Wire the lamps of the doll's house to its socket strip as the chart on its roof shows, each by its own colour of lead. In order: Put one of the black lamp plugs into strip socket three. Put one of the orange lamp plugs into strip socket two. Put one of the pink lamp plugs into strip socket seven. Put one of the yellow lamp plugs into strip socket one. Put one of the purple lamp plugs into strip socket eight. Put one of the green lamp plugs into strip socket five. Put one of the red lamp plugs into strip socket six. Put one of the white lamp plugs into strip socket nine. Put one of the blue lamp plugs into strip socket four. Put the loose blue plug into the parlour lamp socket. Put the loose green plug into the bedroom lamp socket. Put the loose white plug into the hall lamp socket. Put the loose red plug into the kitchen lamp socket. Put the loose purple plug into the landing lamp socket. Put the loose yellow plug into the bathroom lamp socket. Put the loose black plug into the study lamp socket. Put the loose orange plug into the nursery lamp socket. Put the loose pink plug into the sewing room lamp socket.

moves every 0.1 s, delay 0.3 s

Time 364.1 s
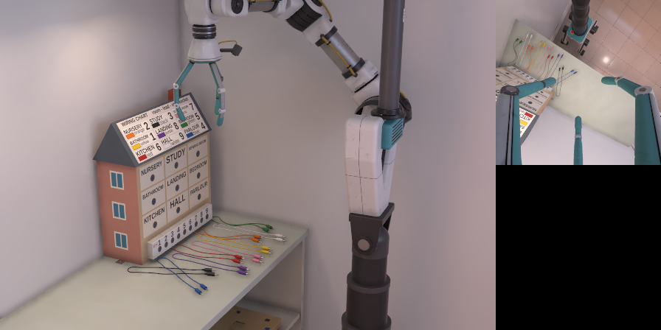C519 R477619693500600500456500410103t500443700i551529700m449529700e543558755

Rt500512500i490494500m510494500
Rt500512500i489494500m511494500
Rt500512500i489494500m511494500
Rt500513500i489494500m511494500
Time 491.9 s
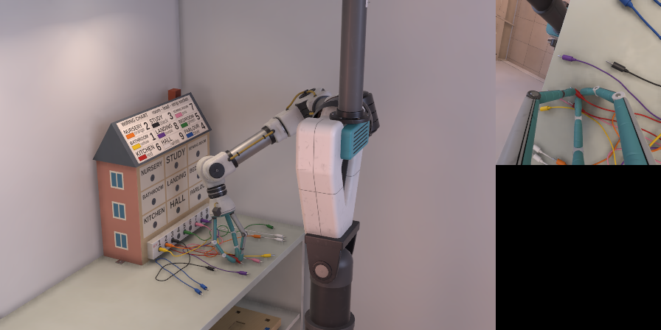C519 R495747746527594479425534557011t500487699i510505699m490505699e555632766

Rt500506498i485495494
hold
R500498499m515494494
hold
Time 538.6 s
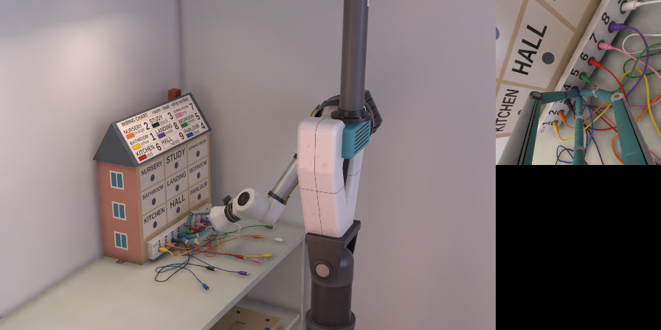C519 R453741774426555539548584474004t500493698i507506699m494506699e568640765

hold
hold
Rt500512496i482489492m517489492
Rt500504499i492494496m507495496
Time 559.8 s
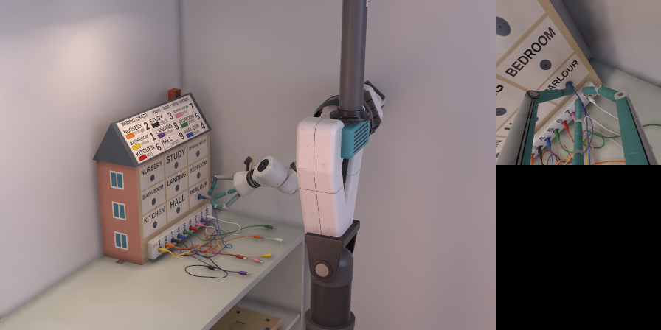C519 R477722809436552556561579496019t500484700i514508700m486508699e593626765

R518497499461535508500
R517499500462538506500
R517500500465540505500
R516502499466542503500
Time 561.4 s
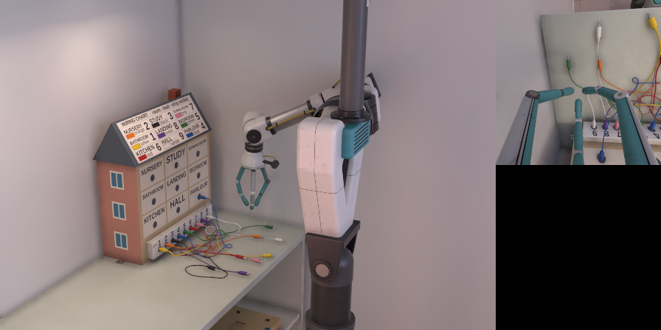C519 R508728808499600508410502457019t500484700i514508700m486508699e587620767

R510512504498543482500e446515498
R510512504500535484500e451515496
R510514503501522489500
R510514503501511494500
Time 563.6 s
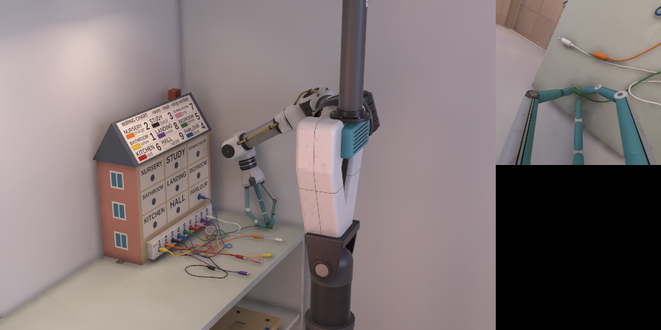C519 R521747810530594483418534545019t500484700i514508700m486508699e558632766

R505500496
hold
hold
Rt500499501
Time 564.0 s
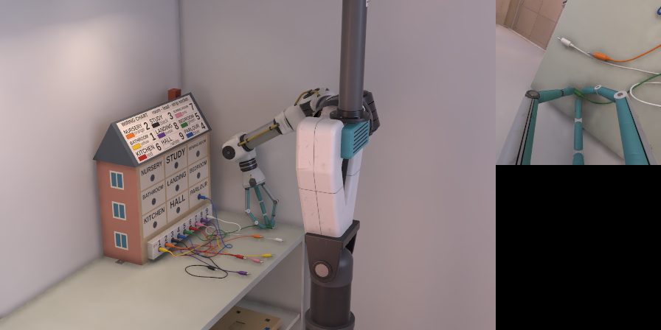C519 R521747810530594484418534545018t500485699i513507699m486508699e558632766

Ri501501501
Rt500499501
Ri502501501
hold
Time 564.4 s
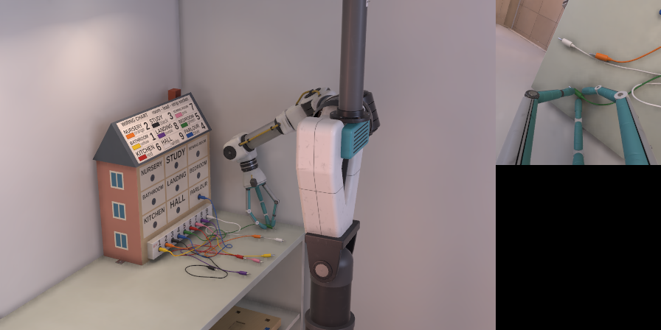C519 R522747810530594484418534545018t500485699i513508699m486508699e559632766

hold
Ri500500501
R502500497i496498500m503498501
R503500497i496497500
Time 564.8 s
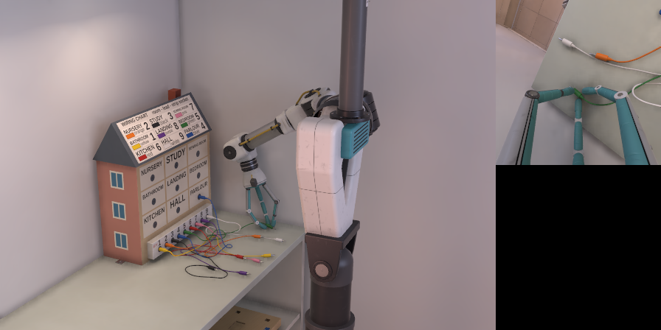C519 R522747810530594484418534545019t500484700i513508699m486508699e559632766

Ri495497500m504498500
R503499497i499500500m505497500
Rm505497500
R503498497t500504499i494497498m505498498
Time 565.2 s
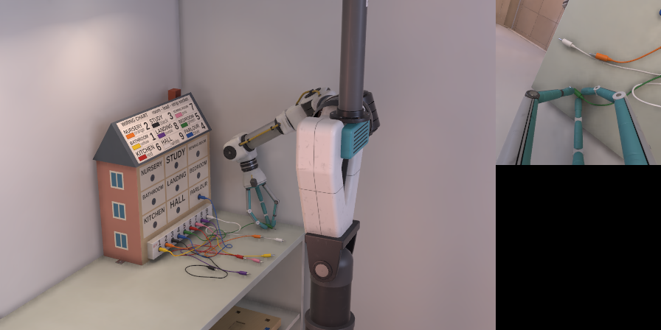C519 R522747810530594484418534545015t500484700i511506700m488506700e559632766

R502496497t500508497i488493495m508496495
R502493497t500509497i487492495m509495495
R502489498t500508497i487492494m512494495
R502485497t500508498i486492494m513494495
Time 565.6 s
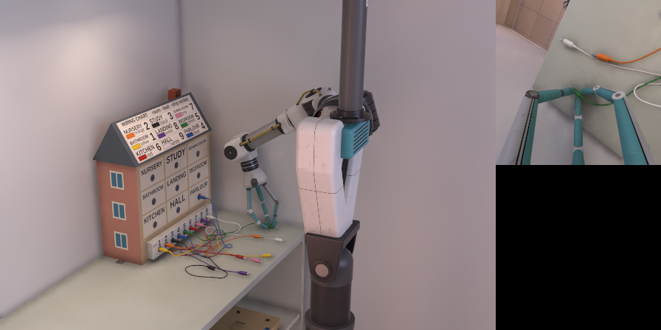C519 R522747809530594484418534545013t500484700i511506700m491505700e560632767

R503483497i485493494m515494495
R502487497
Rm514495495
R501497498
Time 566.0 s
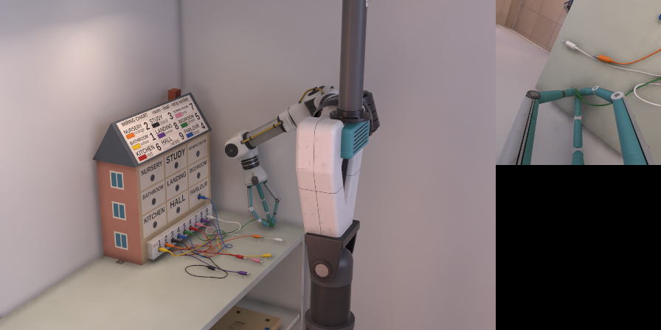C519 R523745809530594484418534545008t500488698i509504699m491504699e562630767

Rm515496494
hold
R501496498i485495495m514496495
R501489498
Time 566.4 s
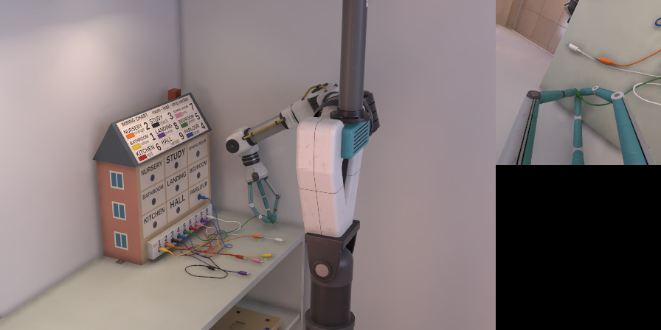C519 R523742809530594484418534545008t500489698i509504699m491504699e564628767

R500479498
R498466497500497502500t500505498i486495494m513497495e512485502
R496455495500491505500e521480503
R495451493500480509500t500504499e530478503
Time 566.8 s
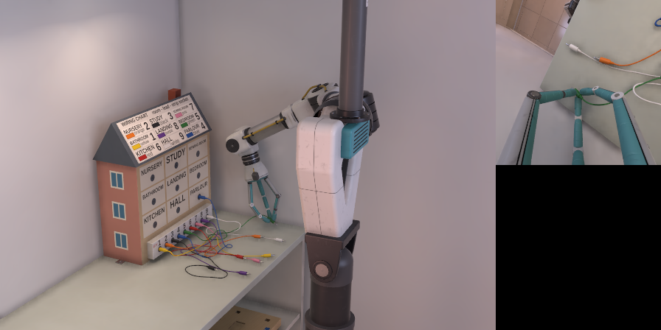C519 R523741809530594484418534545008t500489698i509505700m491504699e565628767

R493453492500470513500m514496495
R491461491501462514500
R489467491502457513500
R487473490505454510500t500503499m514497495
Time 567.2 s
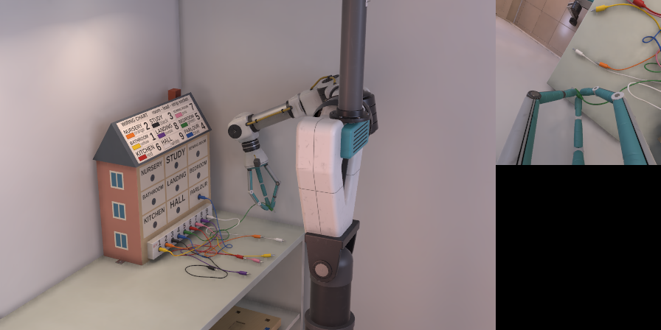C519 R521728808526596487412529536008t500489698i509505699m491505699e573621768

R486476490508453508500
R485480489513453504500
R485482489517452502500i485495495
R484486488522452499500
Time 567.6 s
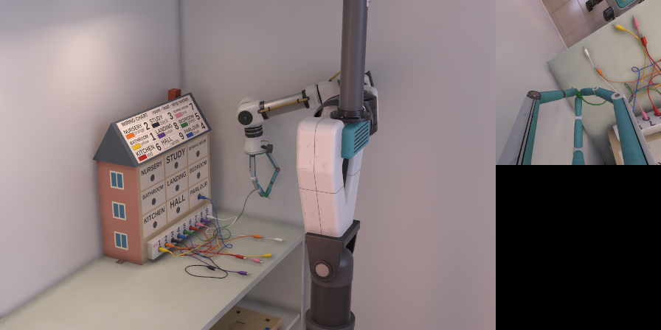C519 R517716807514599500402514488008t500489698i509505699m491505699e587617767

R484489488526453498500
R483491488530454498500
R484493489532454499500i485496494
R484495491532455500500
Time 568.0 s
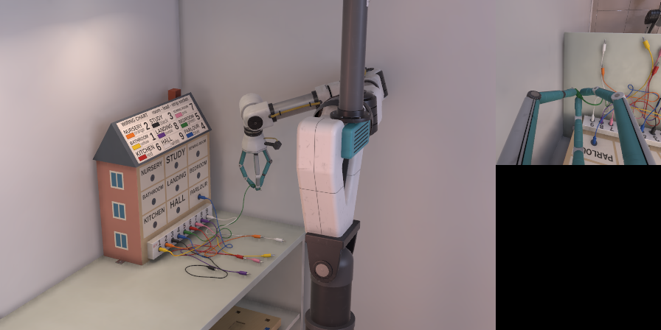C519 R511709805504597525424519438008t500489698i509505699m491505699e595617765

R484496492531456501500t500502499
R484497494529457501500m514498495
R484498496526458499500
R485499499523459495500t500502500
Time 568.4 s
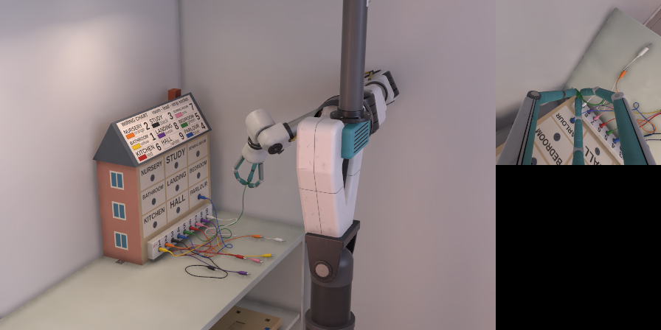C519 R503706804483581556467549419008t500489698i509505699m491505699e602618763

R485499501521460491500
R483499503521463487500
R482498504522466484500
R480498504526469481500
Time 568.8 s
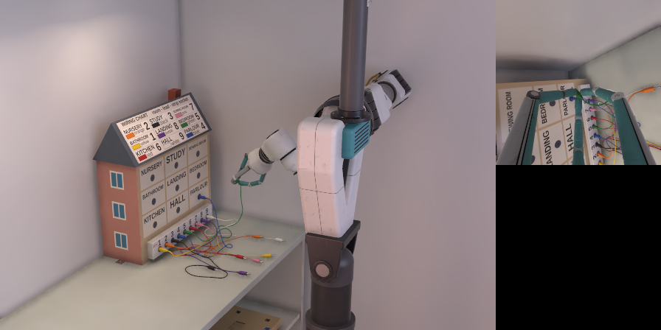C519 R495704803453562563508574433009t500489698i509505699m491505699e609617760

R478499505529472482500i485496494
R473499507526479486500
R469499509519487492500
R471498510510494497500
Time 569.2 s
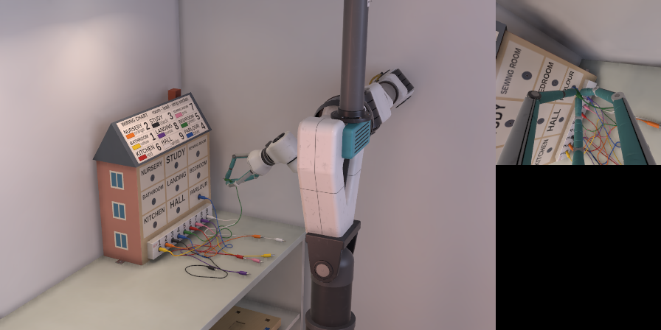C519 R488704804439557555546582467009t500489698i509505699m491505699e610617760

R477498509504498499500e481506507
R486497506e487500505
R492497503501500500500i484496494e491499503
hold
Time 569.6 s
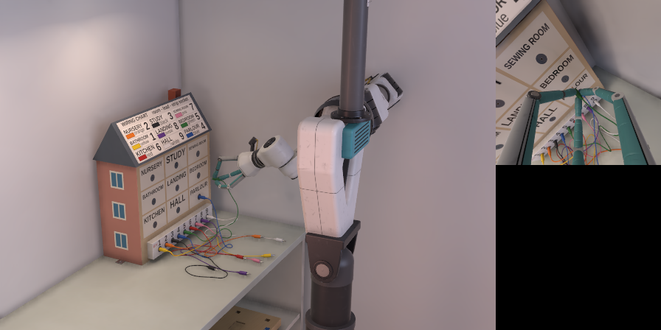C519 R478704808435551556561579498009t500489698i509505699m491505699e602621763

hold
hold
hold
hold
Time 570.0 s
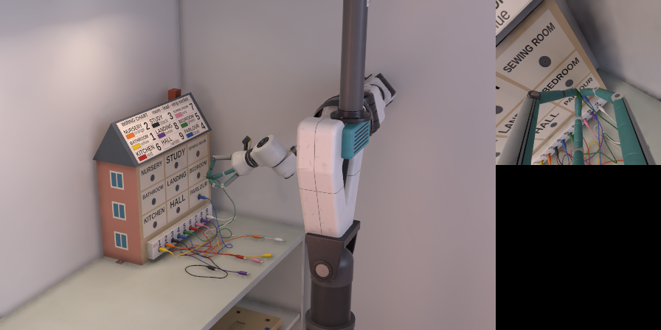C519 R474704810435551556561579500009t500489698i509506699m491505699e598621764

hold
hold
hold
hold
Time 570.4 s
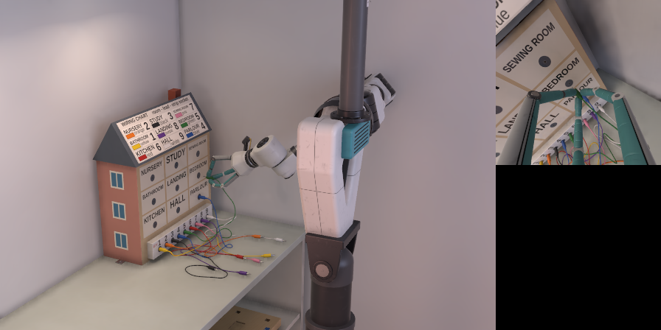C519 R474704810435551557561579500009t500489698i509506699m491505699e598621764

R499497499499501498500t500507498i477491490m521494492
R497496499498501496500t500509497i474490488m524493490
R496495499497502494500
R496496499497502494500i475491489
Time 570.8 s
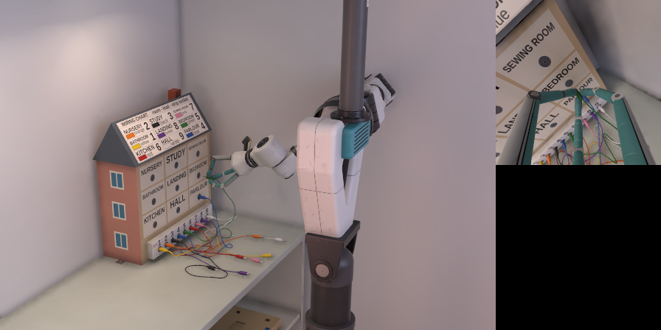C519 R474704810435551557561579500009t500489698i509506699m491505699e598621764

R496497500i476492490
R495498501499501498500t500507498
R494498502
R493498503m524494490
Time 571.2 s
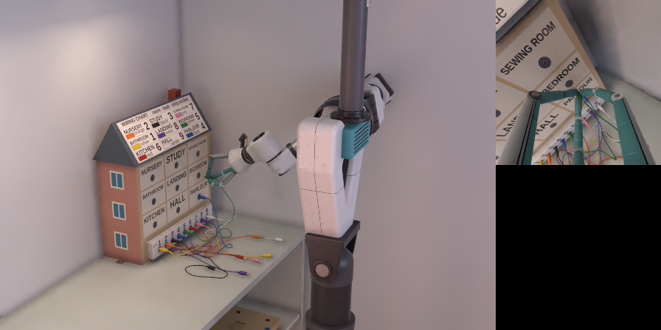C519 R473704810439556556566575496007t500490698i508505699m491505699e597620765

R492497503m525494490
R492497503
R492497502t500506498i476491489m524494490
R493497502
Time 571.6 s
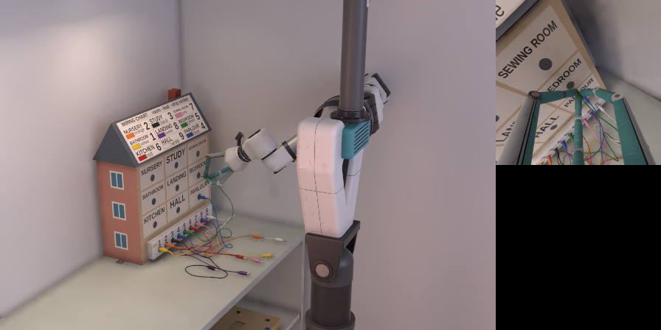C519 R471704812440558556567574495007t500490698i508506699m491505699e595621765

R493497502
R494498502
R497499500
R500499499
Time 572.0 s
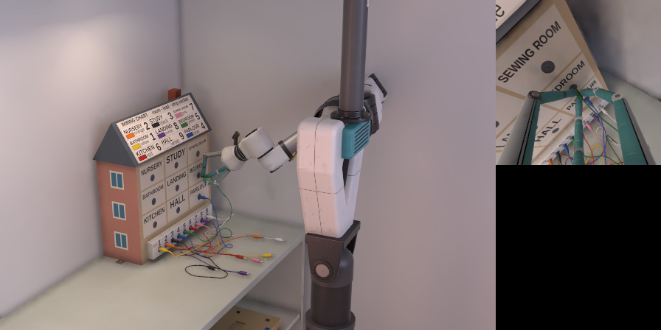C519 R468704813440558556567574495007t500491698i508507699m492506699e592621766

hold
Rt500505499
hold
Rm524494490
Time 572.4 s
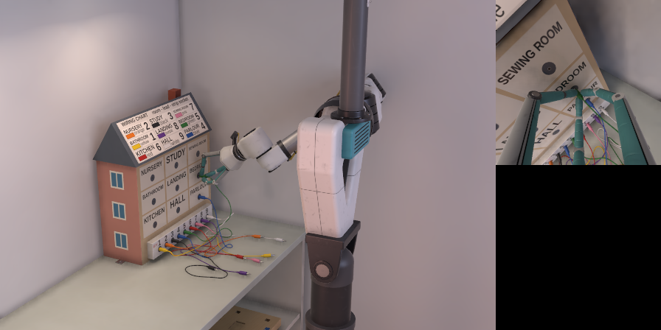C519 R467704813440558556567574495007t500491698i508507699m492506699e591621766

hold
R500499499t500504499i481493492m518495493
R502499498501499501500t500501500i493497498m506498498
R503500497501499503500t500499500i501500500m499500500
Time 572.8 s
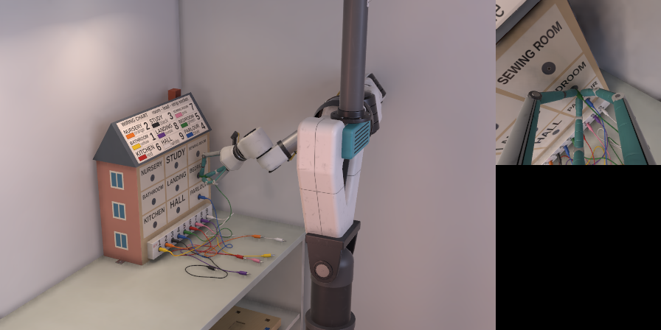C519 R467704813440558556567574495007t500491698i508507699m492507699e592621766

R506501497503498505500t500499500i501501500m499501500
R508502495503498506500t500498500i501501500m499501500
R508501496t500498500i501501500m499502500
R505500497501499503500m499501500
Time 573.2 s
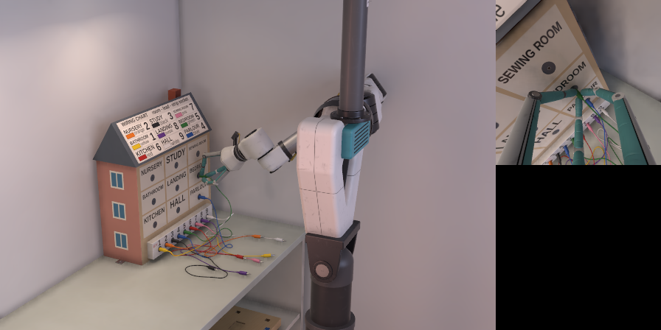C519 R468704813439556556566575496010t500490698i510507700m491506699e592621766

R501498498
hold
hold
R501499498t500500501i498497500m501497500
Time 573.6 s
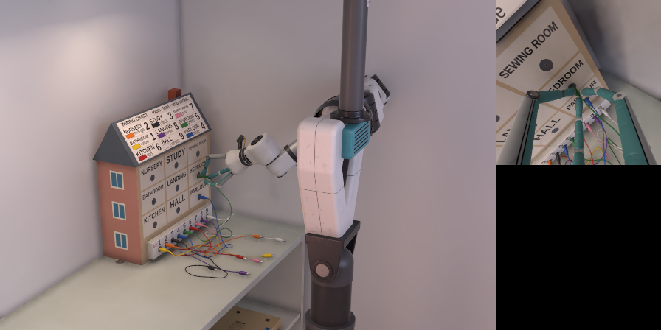C519 R470704813435552556562579499014t500487698i511508700m489508699e595622765

Rt500502501i496496500m503496500
R501499498i496496500
Rt500498500i495497499m504498500
R500498498t500498500i499499499m504498500
R499497499m504498500
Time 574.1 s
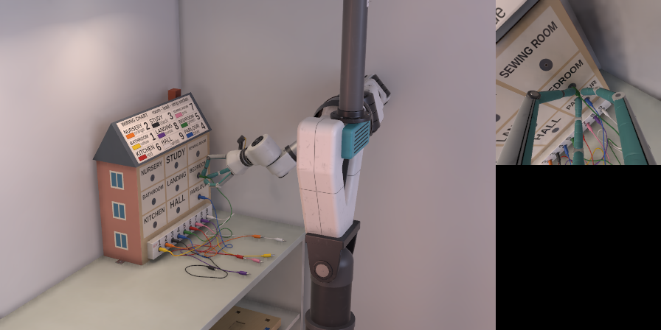C519 R470704812435551556561579499011t500487699i510506700m490506699e595622765

R497497499t500505499i494497498m505498498
R496496500t500511496i486492494m512493494
R496497500t500516494i478488490m519489490
Ri478487490m520488490
